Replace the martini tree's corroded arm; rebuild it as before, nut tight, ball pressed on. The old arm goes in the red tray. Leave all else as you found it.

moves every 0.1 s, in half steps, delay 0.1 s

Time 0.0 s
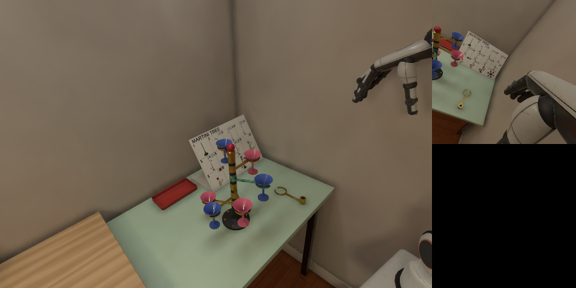C528 R629570427499600500449500586136t521485675i530648677m506649678r482650673l460647646e636561315

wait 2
Ri501500500m501500500r500485502l500497502
Ri503500500m502500500r501441491l502469509
Rm503500500r502416458l509424494
Ri503501500r503429424l511413454
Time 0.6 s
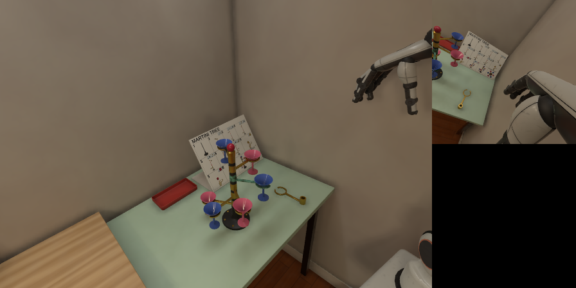C528 R629570427500600500449500586136t521485675i532648677m507649678r483609671l461627653e636561315

Rr501467433l506445432
Rr501494465l502484451
Rl499502479
Rr501500497l501501495
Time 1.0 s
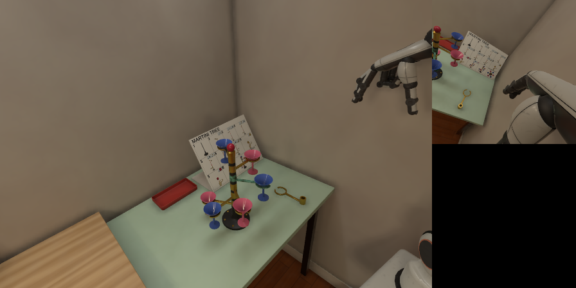C528 R629570427500600500449500586136t521484675i534648677m509649678r485557596l469554590e636561315

R500496500r501500498l501501496
R500490500e500490500
R500480500i500501500e500478500
R501468502l500500499e500466500
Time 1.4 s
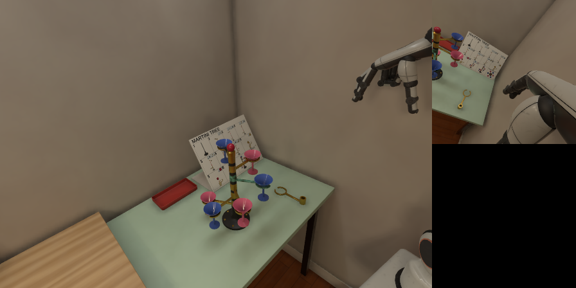C528 R629568427500600500449500586136t521484675i534648677m509649678r486557594l470555585e636560316

R501460502e500460500
R500452500e501456502
R500446500e500456504
R500450500e500456504
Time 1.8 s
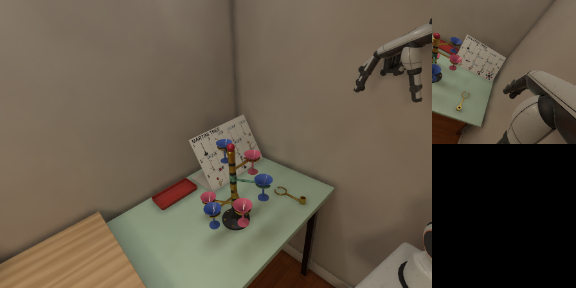C528 R629558427500600500449500586136t521484675i534649677m509649678r486557594l469555585e636551316

R500456500e501458502
R500462500e499460498
R500462500e499460498
R500458500e500458500
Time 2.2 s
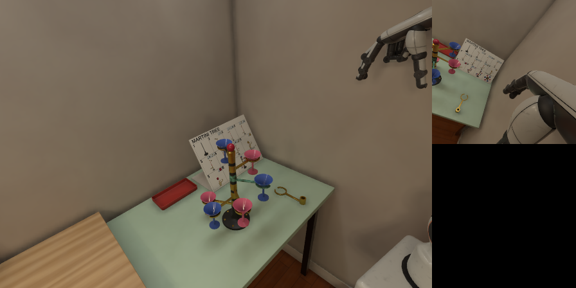C528 R628549427500600500449500586136t521484675i534649677m509649678r486557594l469555585e636542316

R500456500e501458502
R501458502e500458500
R503458501e500458500
R502458499e500458500
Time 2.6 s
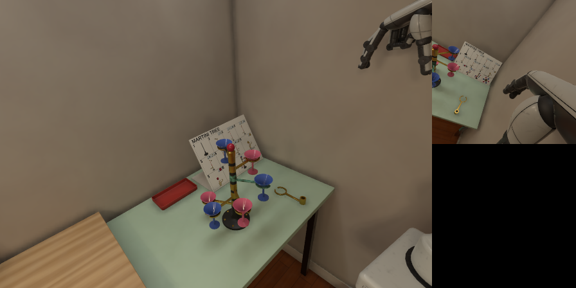C528 R629540427500600500449500586136t521484675i534649677m509649678r486557594l469555585e636533316

R500460500e499460498
R500460500e499460498
R500462500e500460500
R500460500e500460500
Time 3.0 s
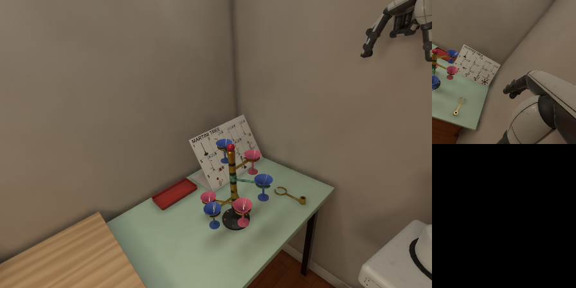C528 R629531427500600500449500586136t521484675i534649677m509649678r486557594l469555585e636524316

R501458502e500458500
R501458502e500458500
R500460500e500458500
R500460500e499460498
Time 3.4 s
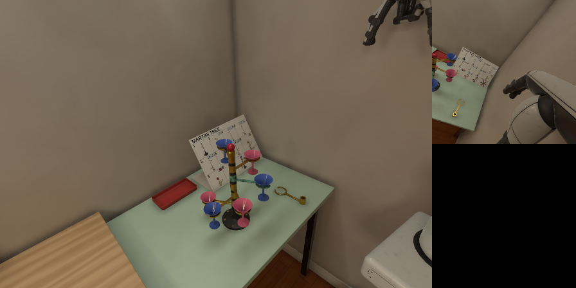C528 R629522427500600500449500586136t521484675i534649677m509649678r486557594l469555585e636515316

R500466500e498460496
R500476500e499466494
R500488500e498482496
hold
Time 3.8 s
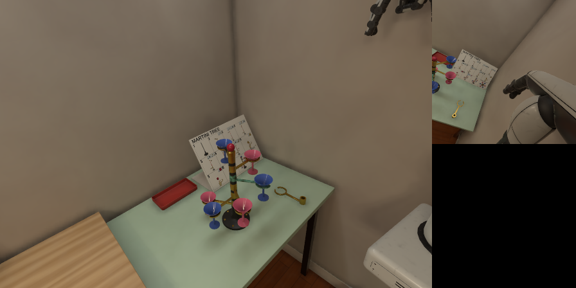C528 R628516427499600500449500586136t521484675i534649677m509649678r486557594l469555585e636507315

hold
hold
hold
B501502500
B504509500
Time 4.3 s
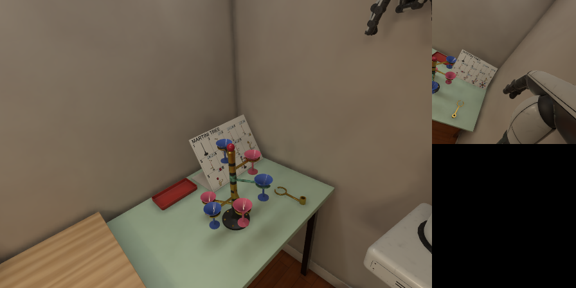C528 R628515427500600500449500586136t521484675i534649677m509649678r486557594l469555585e636506315

B508520500
B513530500
B517539500
B520547501
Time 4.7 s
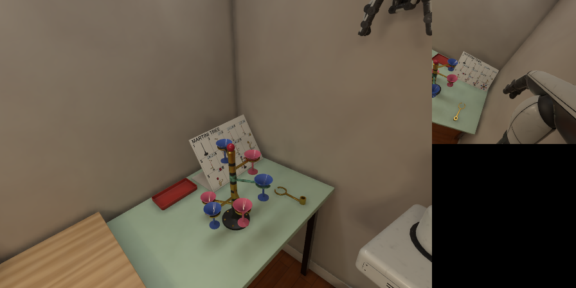C528 R621515426499600500449499586136t521484675i534649677m509649678r486557594l469555585e627506314

B522553501
B525557500
B526560500
B526561500
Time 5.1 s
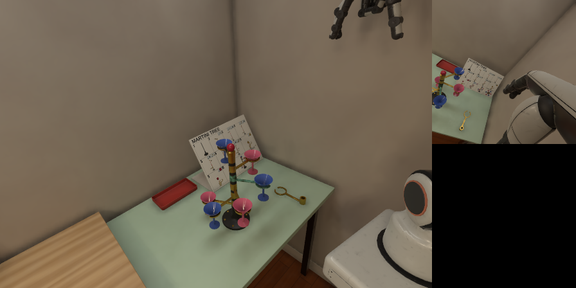C528 R596515422499600500449500586136t521484675i534649677m509649678r486557594l469555585e603506311

B525559500
B525558501
B523554501
B520547500
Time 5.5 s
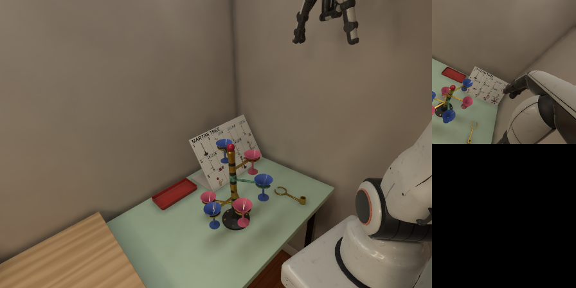C528 R568515419500600500449500586136t521484675i534649677m509649678r486557594l469555585e575506307

B516539500
B512529500
B509520500
B504509500
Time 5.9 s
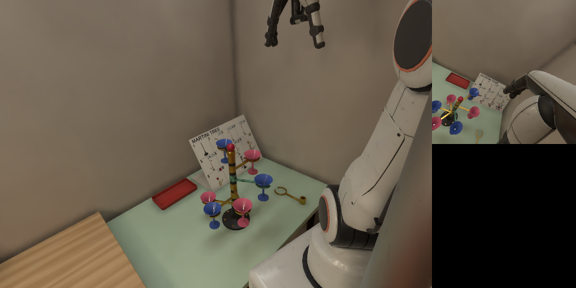C528 R549515416500600500449500586136t521484675i534649677m509649678r486557594l469555585e557506305

hold
hold
hold
hold
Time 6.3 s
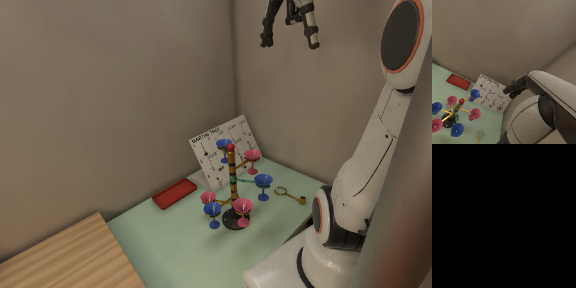C528 R547515416500600500449500586136t521484675i534649677m509649678r486557594l469555585e554506305

R495518518t500504501i500493501m500496500
R492540538500498500500t500509501i500488501m500491500
R485562552500496500500t500511501i500486501m500488500
R479572562501496502500t500513500i500488500m500488500
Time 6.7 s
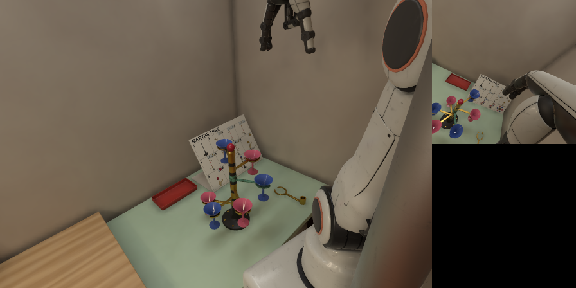C528 R546519420500600500448500585133t521489676i534641678m509645678r486557594l469555585e555506306

R473580562503496501500t500512500i500489500m500488500
R469582560503496501500t500513500i500489500m500488500
R464584553503494501500t500514500i500489500m500488500
R458586550t500511500i500496500m500488500
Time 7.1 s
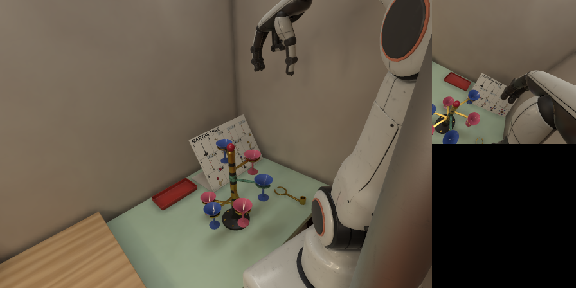C528 R540536433500600499445501584102t522504676i534626678m509629678r486557594l469555585e558504311

R453584545505496502500t500504500i500496500m500495500
R449582541505496502500t500499500i500500499m501500500
R446584535504496503500t500508500i500494500m500497500r500500499l501500499
R444584532504496503500t500502500i500498500m500497500r500501500l501500500
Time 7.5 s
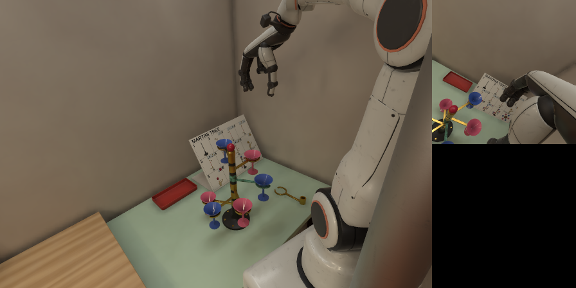C528 R530555443500600499442501582085t522513677i534619678m509620678r486557594l469555585e560503317

R442584531504496503500t500508500i500495500m500495499r500500499l501500499
R442582531504496503500t500498500i500501500m500499500r500500501l500500501
R443582530504494503500m500501500
R443582528
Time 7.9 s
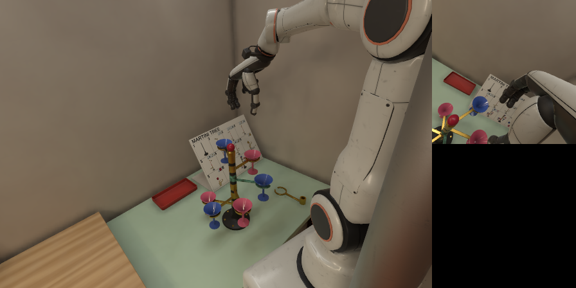C528 R517573450500600499440500580075t522519677i534615678m509616677r486557593l470555584e560502326

R441582529504496503500m500501500
R442584531504496503500t500499500
R443584530503496501500l500500499
R447580528504496503500
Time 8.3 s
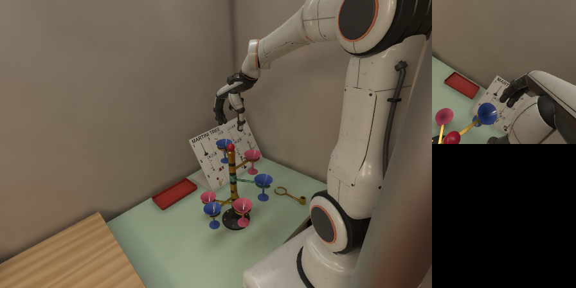C528 R505591457499600500437500577080t521516677i534617678m509617678r486557594l470555585e557502338

R455562522504496503500
R470542515
R483520506
R496504500504500503500
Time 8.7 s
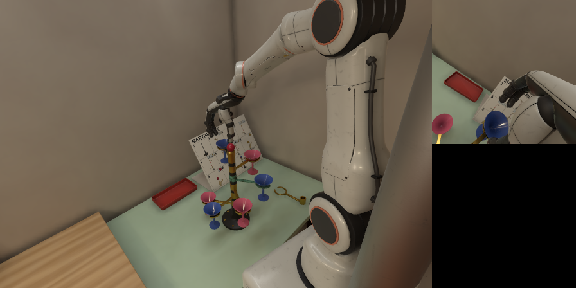C528 R495605462500600500435500576080t521516677i534617678m509617678r486557594l469555584e553504350

hold
hold
hold
hold
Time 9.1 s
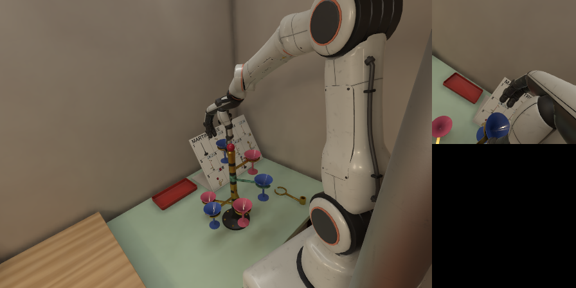C528 R494606462499600501435498576080t521516677i534617678m509617678r486557594l469555584e553504350

R504496498
hold
hold
hold
R504488498
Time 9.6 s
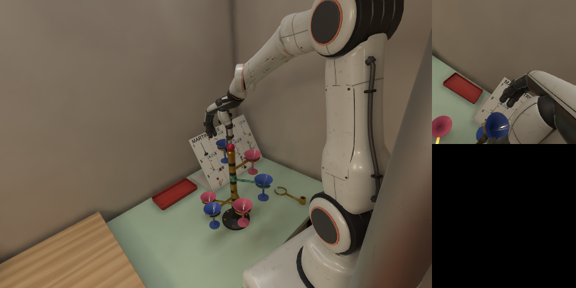C528 R494606462498600501435498576080t521516677i534617678m509617678r486557594l469555584e553504349

R507482496501500497500
R511488495
R512504492
R508524494499502498500
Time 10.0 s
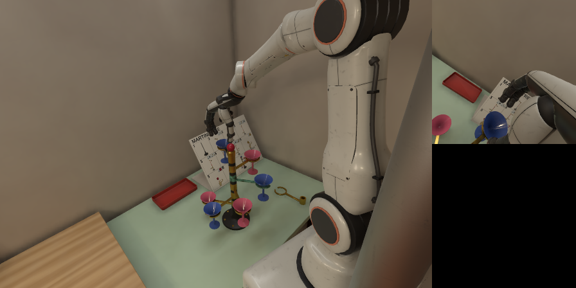C528 R496604461500600502435498576080t521516677i534617678m509617678r486557594l469555584e553503348

R505534497
R502532499500500500500
R502524499
hold
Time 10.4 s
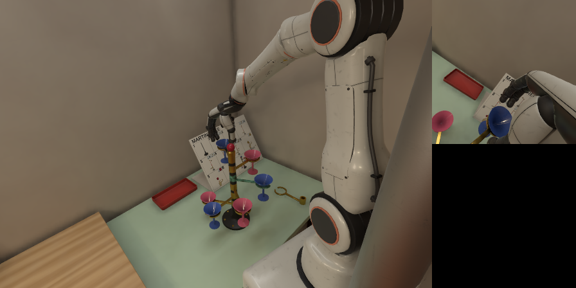C528 R496610461500600501435499576080t521516677i534617678m509617678r486557594l469555584e553504349

R501502497
hold
hold
R507498501
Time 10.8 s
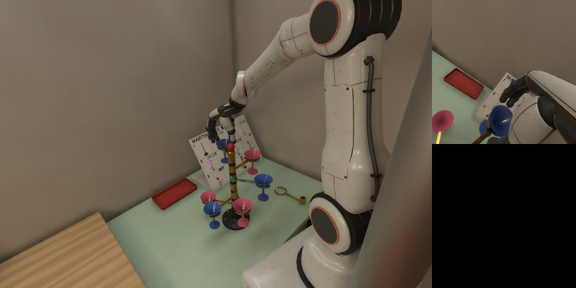C528 R496611461500600502435499576080t521516677i534617678m509617678r486557594l469555584e553504350

R511500504499500503500
R508500503
hold
hold
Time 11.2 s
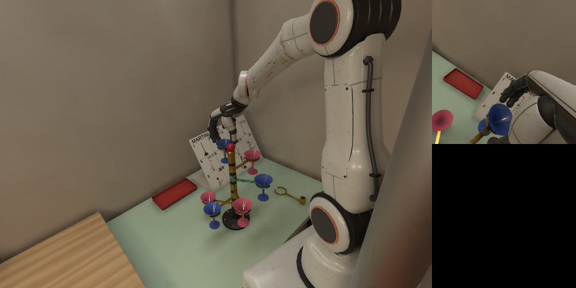C528 R498612462499600501435498576080t521516677i534617678m509617678r486557594l469555584e553504351

hold
R502498499
Rt500506500i500494500m500495500
Rt500511500i500489500m500489500
Rt500502500i500499500m500499500r500500499
Rt500502500i499500500m500499500r500501497l501501498
Ri500499500m500499500r500500499l501500500
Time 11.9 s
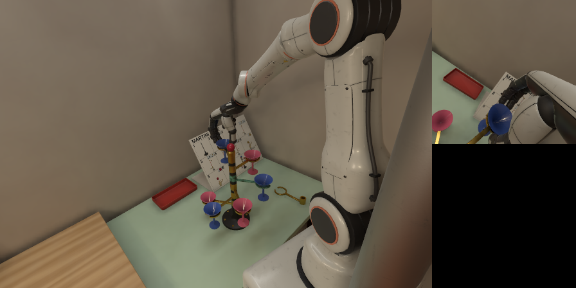C528 R498612462499600501435498576066t521523677i534610678m509610678r486557594l469555584e553504351

Rt500502500i500496500r500500499l501500499
Rr500500499l500500499
Rt500504500i500496500m500496500r500500501l500500501
Rt500502500i500499500m500499500r499500501l500500501
Rr499500499l500500499
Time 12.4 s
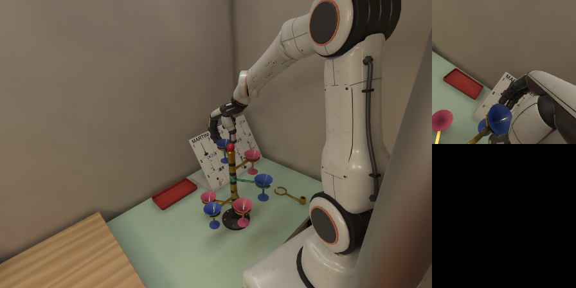C528 R498612462499600501435498576065t521523677i534609678m509609678r486557593l470556583e553504351

R501490497
R501474497r500501497
R502462499t500503500i500498500m500499500l501500499
R502458499
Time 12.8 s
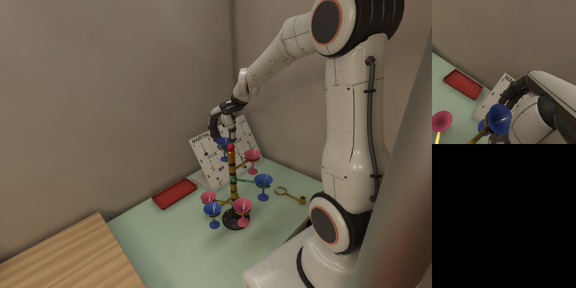C528 R498608462499600501435498576065t521523677i534609678m509610678r486557590l469556582e553504350

R502468499
R502484499
hold
hold
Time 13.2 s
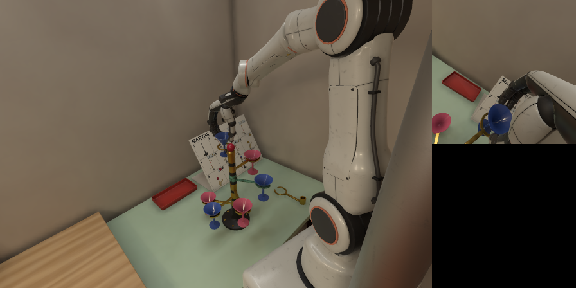C528 R498603462499600501435498576065t521523677i534609678m509610678r486558590l470556582e554503347

hold
R497494521
R493490544
R492488560
R493492563
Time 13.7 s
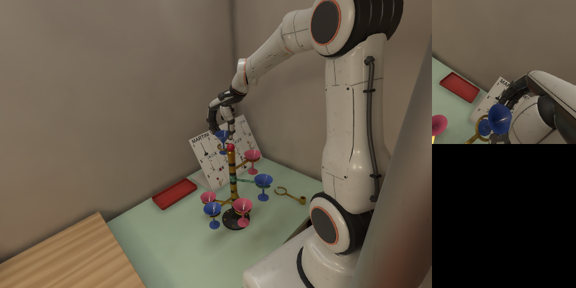C528 R497602467499600501435499576065t521523677i534609678m509609678r486558590l470556582e553504352

R506506553
R523524542503502501500
R545544533503506501500
R560562531503506501500
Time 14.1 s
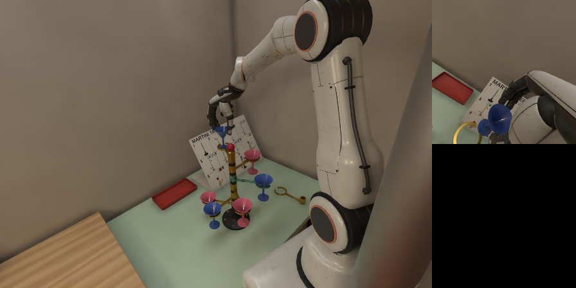C528 R498604479499600500435499576065t521523677i534609678m509610678r486558590l470556582e550508362

R570572533503506501500
R571574532502506499500
R570574530502506499500
R570574530502506499500
